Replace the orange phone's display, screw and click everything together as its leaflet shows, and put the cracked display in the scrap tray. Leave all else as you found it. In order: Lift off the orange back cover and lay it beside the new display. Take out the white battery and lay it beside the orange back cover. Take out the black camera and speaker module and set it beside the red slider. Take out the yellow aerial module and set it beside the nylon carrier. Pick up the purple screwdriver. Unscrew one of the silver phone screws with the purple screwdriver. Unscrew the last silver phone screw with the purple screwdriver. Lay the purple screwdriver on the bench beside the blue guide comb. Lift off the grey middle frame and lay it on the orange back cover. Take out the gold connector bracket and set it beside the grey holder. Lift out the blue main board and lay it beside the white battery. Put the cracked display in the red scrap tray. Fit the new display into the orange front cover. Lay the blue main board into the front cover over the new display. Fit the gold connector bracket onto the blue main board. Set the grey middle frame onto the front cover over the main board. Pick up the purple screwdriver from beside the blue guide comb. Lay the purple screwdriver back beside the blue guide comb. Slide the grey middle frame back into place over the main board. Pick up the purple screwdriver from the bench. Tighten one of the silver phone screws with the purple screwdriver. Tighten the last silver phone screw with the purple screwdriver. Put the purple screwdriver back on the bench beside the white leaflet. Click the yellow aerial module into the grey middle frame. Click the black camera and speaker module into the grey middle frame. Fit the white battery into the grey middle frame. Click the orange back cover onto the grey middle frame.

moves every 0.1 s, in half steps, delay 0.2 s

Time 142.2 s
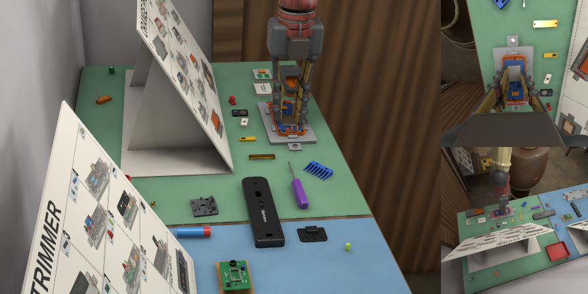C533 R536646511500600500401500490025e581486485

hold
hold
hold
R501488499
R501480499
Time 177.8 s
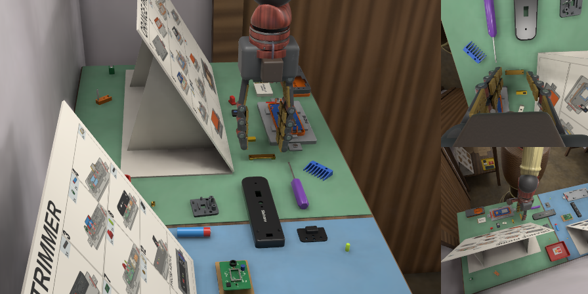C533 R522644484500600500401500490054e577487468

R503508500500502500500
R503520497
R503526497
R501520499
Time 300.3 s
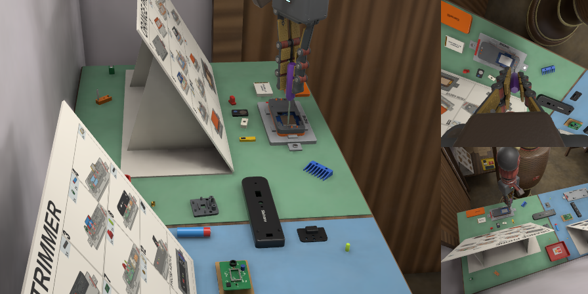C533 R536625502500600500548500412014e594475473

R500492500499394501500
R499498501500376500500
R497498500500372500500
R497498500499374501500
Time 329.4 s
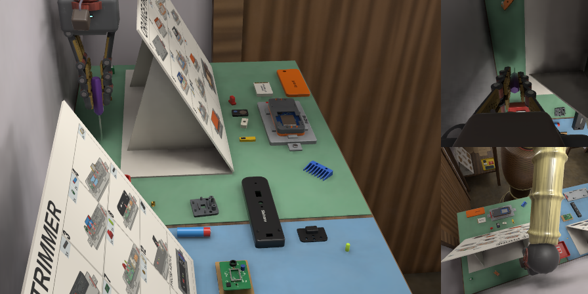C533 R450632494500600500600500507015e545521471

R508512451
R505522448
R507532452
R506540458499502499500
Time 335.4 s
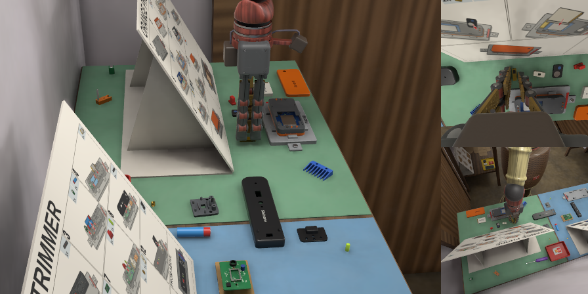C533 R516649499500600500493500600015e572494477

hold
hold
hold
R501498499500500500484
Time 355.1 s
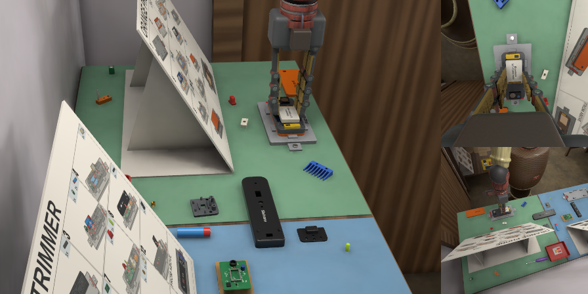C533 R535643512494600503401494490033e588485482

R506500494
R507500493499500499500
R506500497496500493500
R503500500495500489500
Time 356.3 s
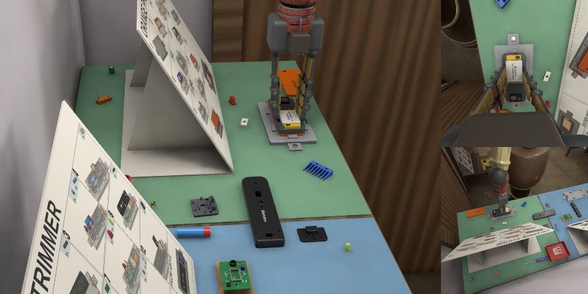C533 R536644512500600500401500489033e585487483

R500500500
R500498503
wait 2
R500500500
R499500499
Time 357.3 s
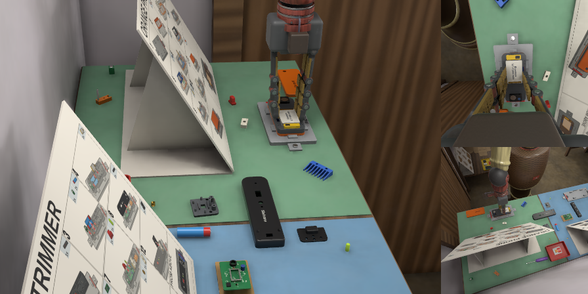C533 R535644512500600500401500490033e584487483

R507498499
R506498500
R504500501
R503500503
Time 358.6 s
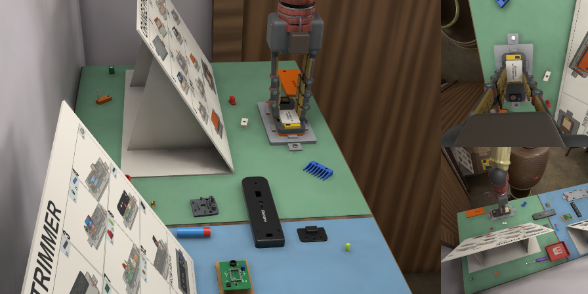C533 R536645512500600500401500490033e584487484

R501480499
hold
hold
hold
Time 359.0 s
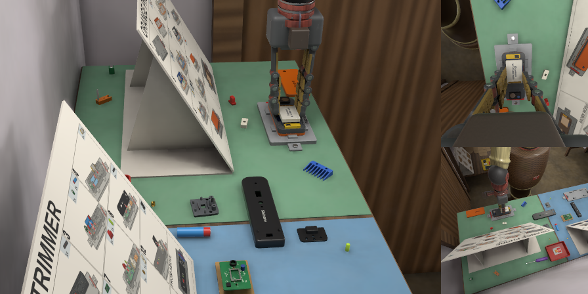C533 R536642512500600500401500490033e586486483

R501498501504500510500
R503502503510502519500
R504502501508502517500
R504502499504500507500
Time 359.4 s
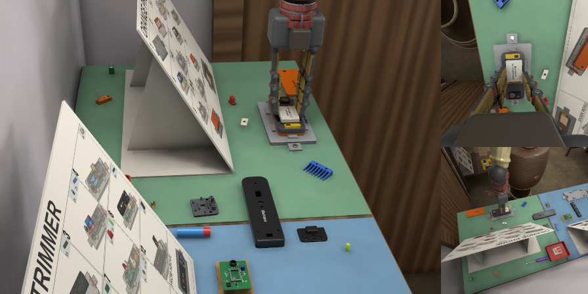C533 R535643513494600503401495490033e588485482

R504500496
R509500495499500499500
R507500496497500494500
R504500499495500489500
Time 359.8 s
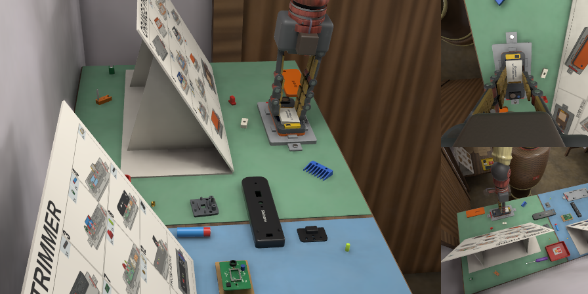C533 R536644512491600504401492490033e588485482

R500502500493500487500
R499502501495500489500
R501502501
R500502500
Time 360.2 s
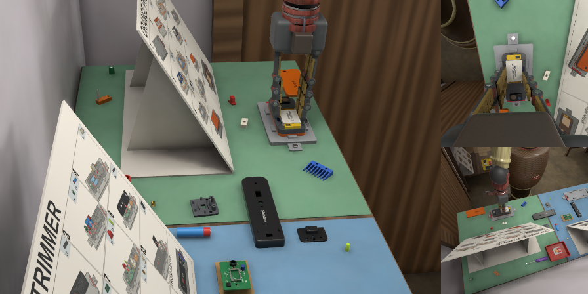C533 R536644512499600500400499490033e585487483

hold
hold
hold
R501498501
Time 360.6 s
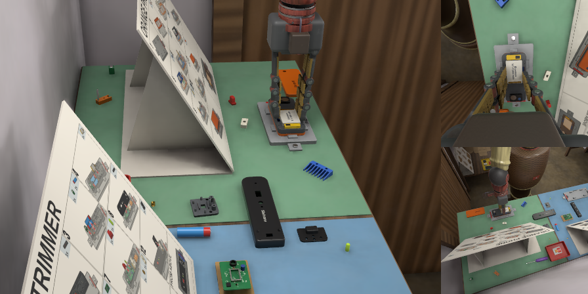C533 R536644512500600500400500490033e585487484

hold
R500498503
hold
R499498501
R499498499
R500498497
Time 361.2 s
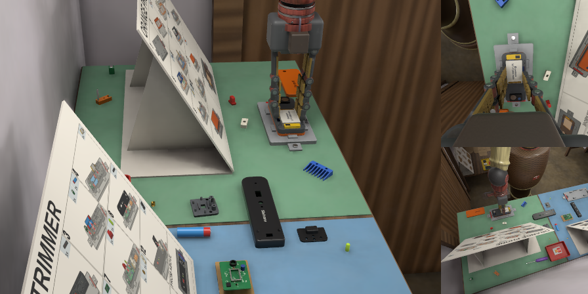C533 R536644513500600500400500490033e585487484

R501498496
R504498496
hold
R507498499
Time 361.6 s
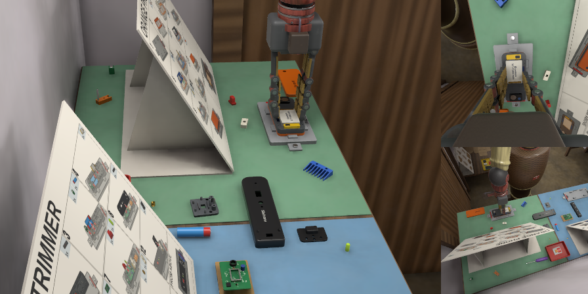C533 R536644512500600500400500490033e585487483

R506498503
hold
R501498504
R500498503
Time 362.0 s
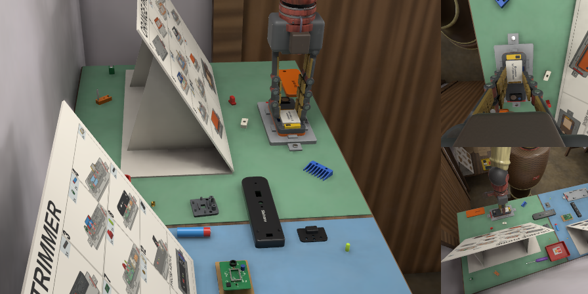C533 R536644513500600500400500490033e585487484

R500500500
hold
R501502499
hold
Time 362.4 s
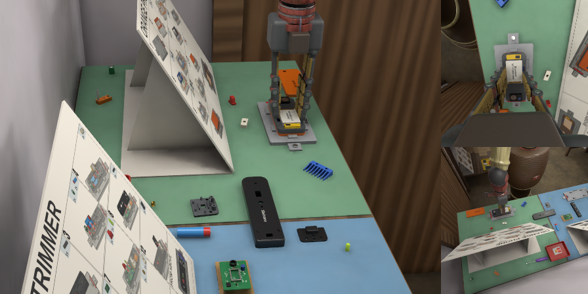C533 R536644513500600500400500490033e585487484

hold
R501500499
R501498499500500500510
R501496499500500500508
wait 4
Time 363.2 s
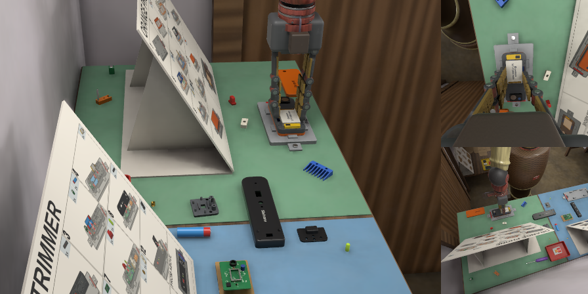C533 R536644513500600500400500490033e585487484

hold
hold
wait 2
R503484500
R503470503500502500540
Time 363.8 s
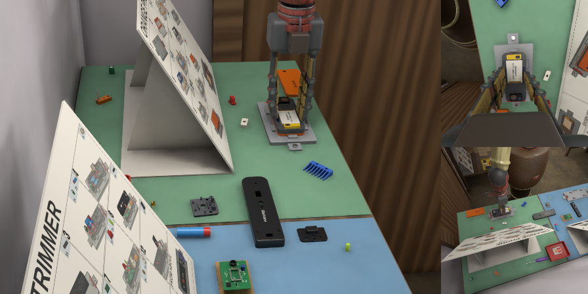C533 R536644512500600500400500490041e585487484

R505462523500522500540
R509466544500544500540
R513480565500564500540
R514492575500574500540
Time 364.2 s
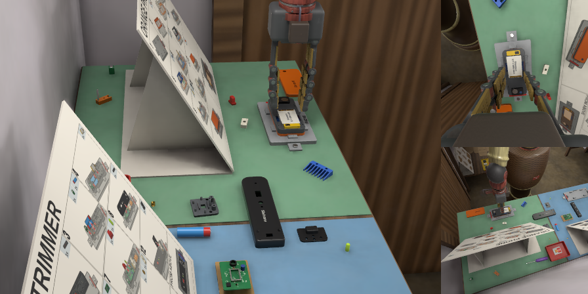C533 R537639517500600500400500505041e588484484

R515498579500578500540
R515496579500578500540
R515496580501580499540
R515496580501580499540
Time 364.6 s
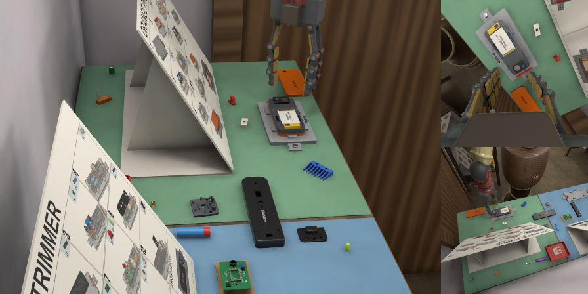C533 R539638533500600499417500555072e590486493

R514498578503578500540
R514498578503578500540
R514504572501574499533
R513514562501566499500
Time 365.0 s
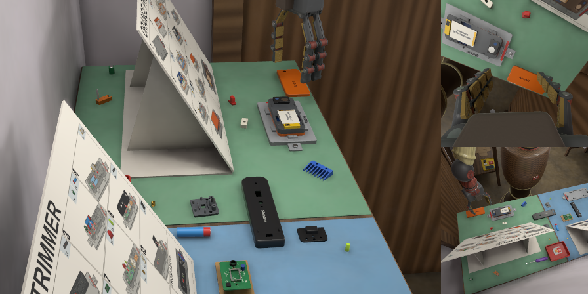C533 R542638549500600499459500591107e591490501

R509536541501542499500
R504552518
R504546501
R503522497
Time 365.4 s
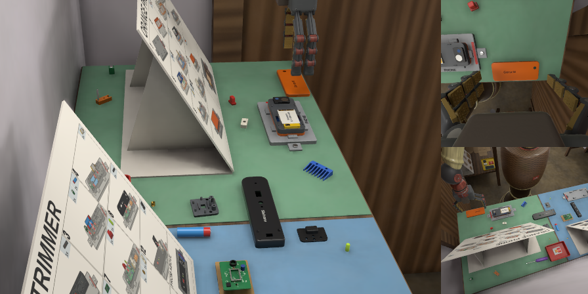C533 R543645559500600499490501600131e590497508

R501502499
R503498497501500501500
hold
hold
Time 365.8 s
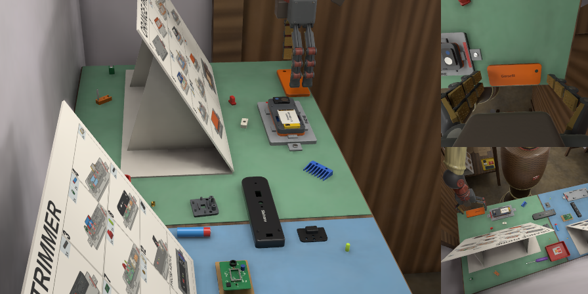C533 R543648559500600500490500599131e589498509

hold
R501508499
R501518499
R501524499
R503518500
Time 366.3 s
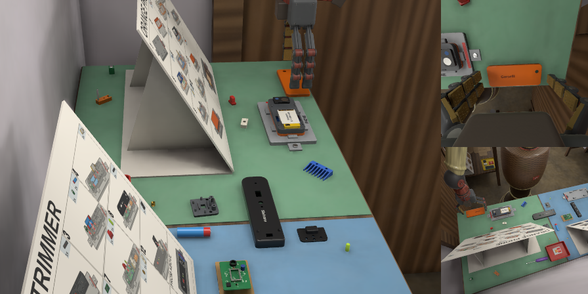C533 R543651559500600500490500599131e588500510

R503510500
R504504499
R501500499
hold
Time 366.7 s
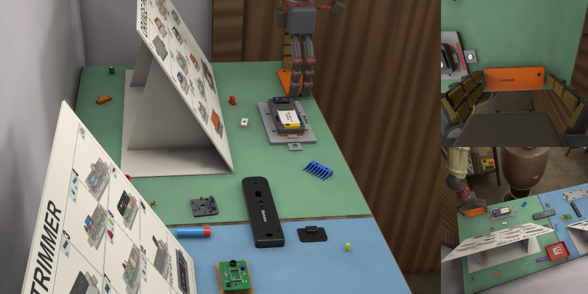C533 R543654559500600500490500599131e587502511

R501498499500500500481
hold
hold
hold
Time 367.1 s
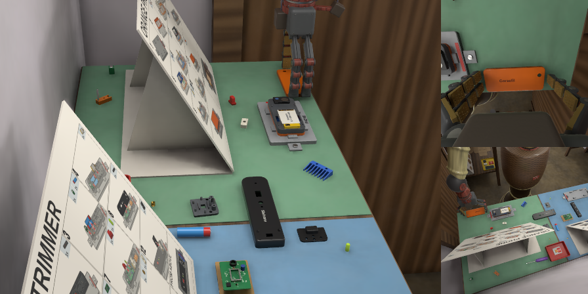C533 R543654559500600500490500599131e587502511

hold
hold
hold
hold
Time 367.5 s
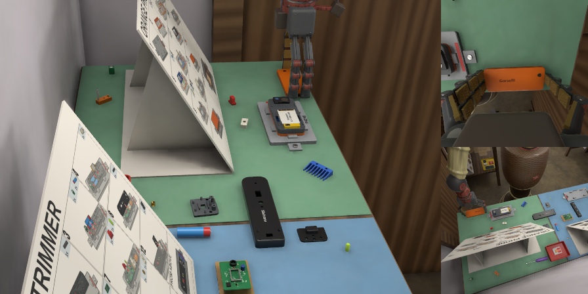C533 R543654559500600500490500599121e587502511

hold
hold
hold
hold
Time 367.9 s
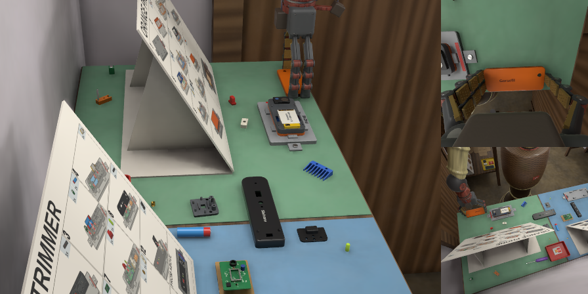C533 R543654559500600500490500599121e587502511

R501454499
R502414493
R496404473
R495432441
R485464415
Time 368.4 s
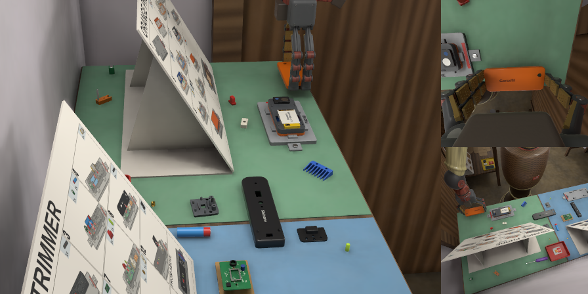C533 R543647559500600500490500599121e589497508

R479484401
R482496392
R484496391
R484496391
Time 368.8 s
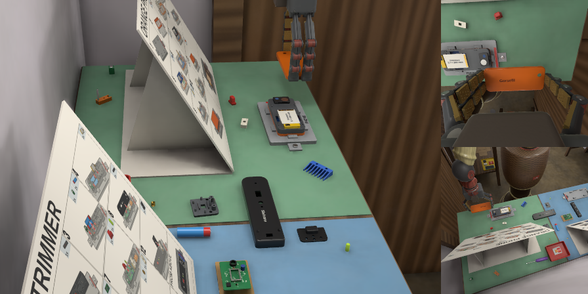C533 R540638540500600501490499600121e590487495

R484502396
R489524422
R494542453
R500540480
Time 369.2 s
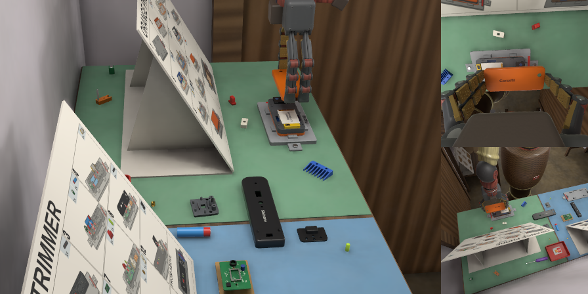C533 R536639519500600501490499600121e587485485

R502520493
R501502499
hold
hold
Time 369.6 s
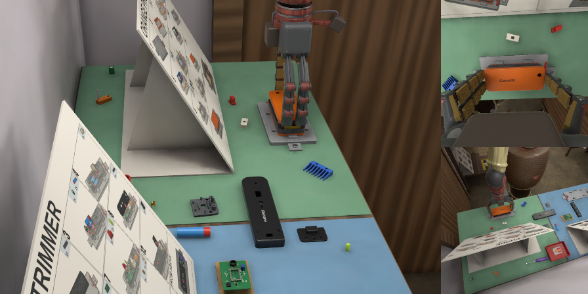C533 R535646515500600500490500599121e584489485

hold
hold
R501500499
R501502499
R503506497
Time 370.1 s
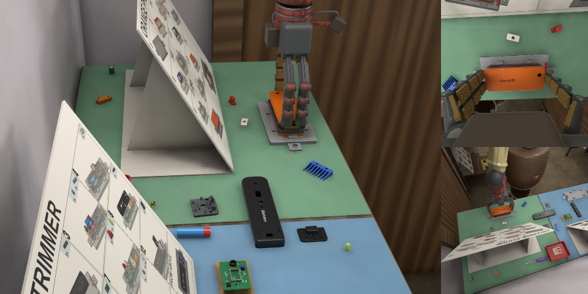C533 R535646515500600500490500599121e584489485

R503506500
R503506500
R503504500
hold
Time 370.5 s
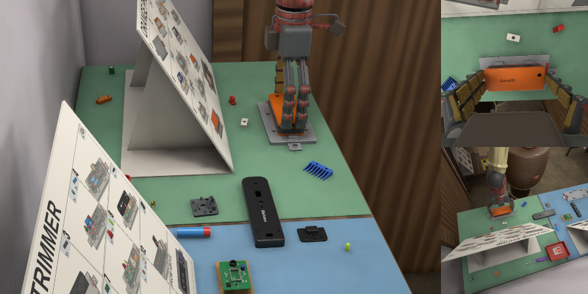C533 R535648515500600500490500599121e583490486

R503500497
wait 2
R501504499
R501510499
R501516499
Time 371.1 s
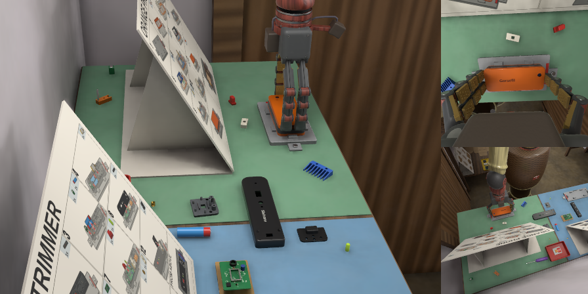C533 R535648515500600500490500599121e583490486

R501522499
R503524497
hold
hold
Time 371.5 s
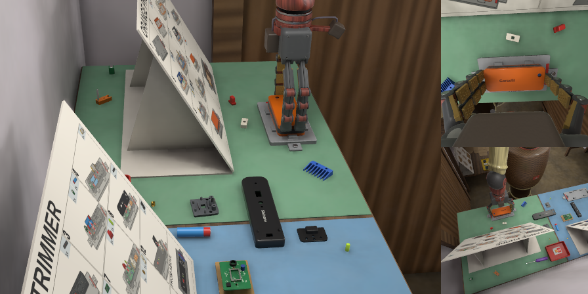C533 R535649515500600499490501599121e582491487

R504510499
R503502500503500500510
R503500500501500501509
hold
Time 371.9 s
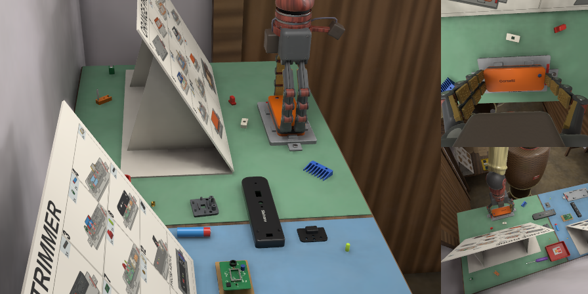C533 R535649515500600499490501599121e582491487

hold
hold
hold
hold
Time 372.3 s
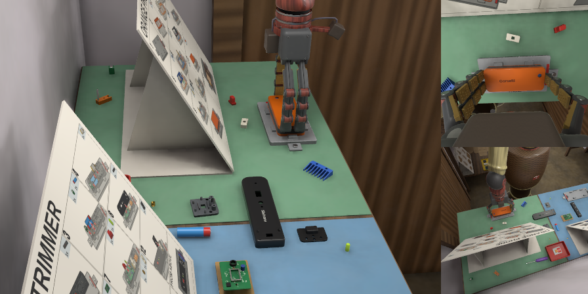C533 R535649515500600499490501599122e582491487

hold
R503496497
hold
hold
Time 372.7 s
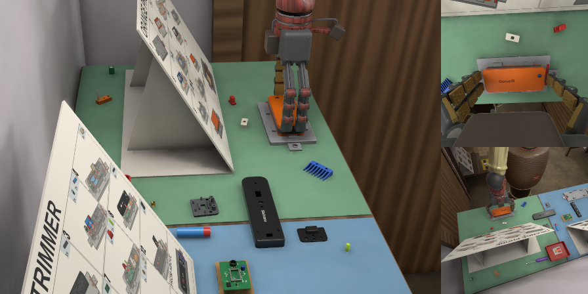C533 R535649515499600500490500599130e582491486

hold
R503470500
R503442500
R508412500
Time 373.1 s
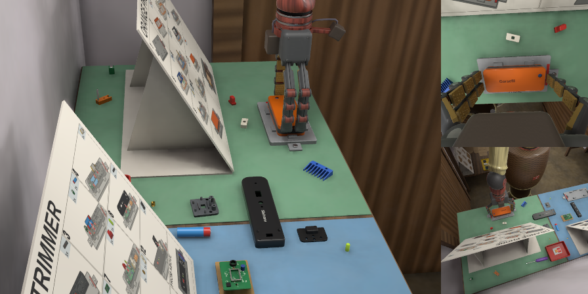C533 R535649515500600500490500599130e582491486

R517402497
R518394502
R518392502
R518392502
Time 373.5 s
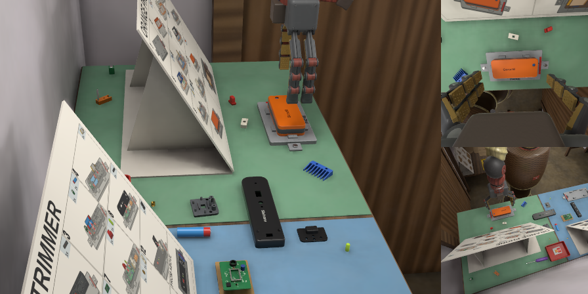C533 R537629515499600500490500599130e594478480

R520400500
R514434500
hold
hold
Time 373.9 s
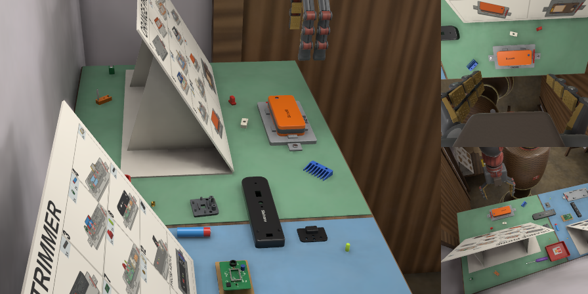C533 R541610516498600500490500599130e605469474

R501500499
hold
hold
hold
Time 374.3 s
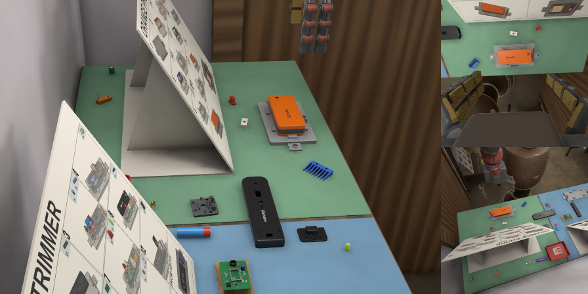C533 R540611516499600500490500599130e604469475

R504496499
hold
hold
hold
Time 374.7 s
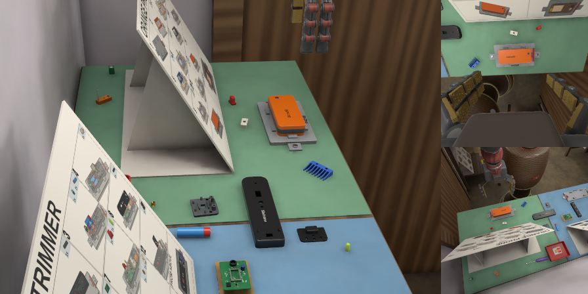C533 R541610516499600500490500599130e605469474

hold
hold
hold
hold
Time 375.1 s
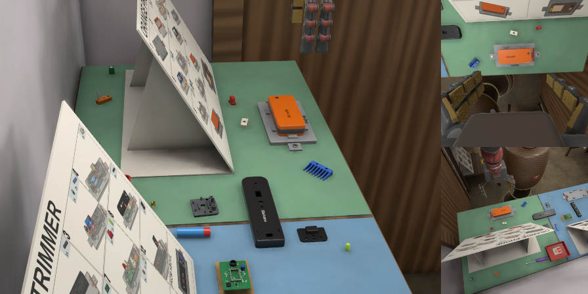C533 R541610516499600500490500599130e605469474

hold
hold
hold
hold
